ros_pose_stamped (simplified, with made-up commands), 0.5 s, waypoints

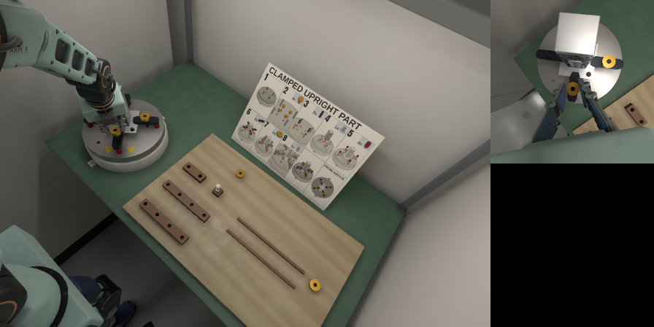R 416 288 157, 12 29 -95, 92 -38 0, 28. Base. Camera 203 -291 821, 48 27 -83, 64 -76 12
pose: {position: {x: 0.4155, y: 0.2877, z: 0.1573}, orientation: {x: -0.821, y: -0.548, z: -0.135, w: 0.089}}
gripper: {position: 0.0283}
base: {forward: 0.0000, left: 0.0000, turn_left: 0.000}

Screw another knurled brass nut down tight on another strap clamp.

pose: {position: {x: 0.4152, y: 0.2877, z: 0.1444}, orientation: {x: -0.821, y: -0.547, z: -0.136, w: 0.089}}
gripper: {position: 0.0000}
base: {forward: -0.0002, left: -0.0003, turn_left: 0.000}
